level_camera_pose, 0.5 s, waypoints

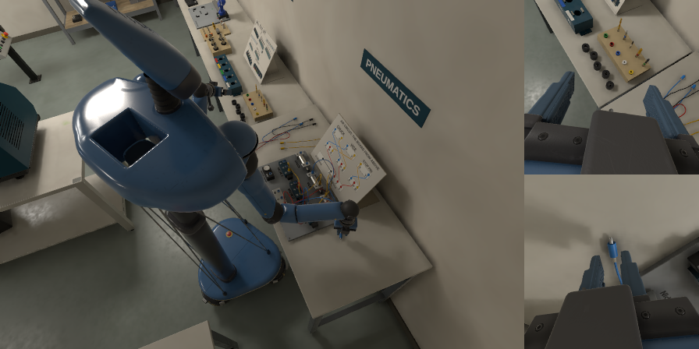R 252 1285 540, 0 100 0, -99 0 17, 26. L -325 997 1266, 26 64 72, 94 0 -33, 94. Base. Camera 2134, -8 82 57, 100 10 0
R563821385500600500401500517026 L419749567526564572594500467094 B500500500

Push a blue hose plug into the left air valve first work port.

R563830385500600500402500519026
